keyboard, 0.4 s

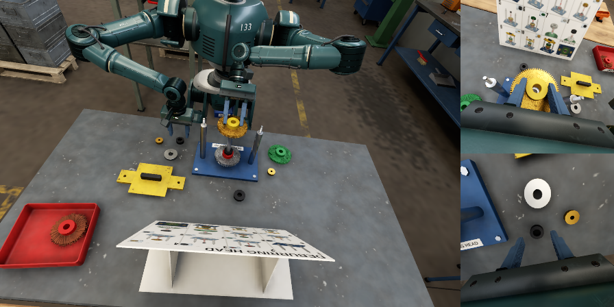R -127 662 613, 0 100 0, -100 0 7, 53. L 68 492 526, -5 69 -72, -100 -1 6, 41. Base. Camera 713, 9 78 62, 99 -12 0

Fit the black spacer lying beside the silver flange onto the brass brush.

R> f30 L> f19 s1 x12
